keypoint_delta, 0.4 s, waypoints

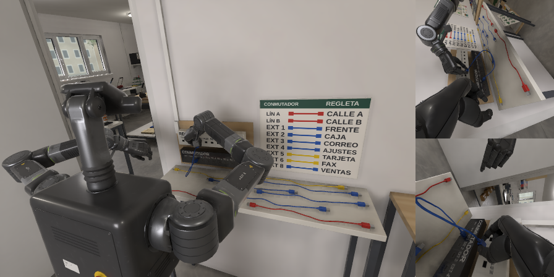R -95 412 987, 23 80 55, -92 0 39, 2, tips 15 36 124, 16 60 126, 6 45 64, -10 43 57, -22 42 52. L -346 432 925, 4 76 64, -100 0 5, 8, tips 15 -30 124, 15 -64 126, 7 -43 74, -10 -40 66, -22 -40 59. Base. Camera 1456, -4 36 93, 99 10 0

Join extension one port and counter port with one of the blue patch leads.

R503498506490501506498499502t502517494i502484494m500501500r500500500l500500500 L500500501504499499495499500t501500500i500500500m500501500r500500500l500500500 B500500500
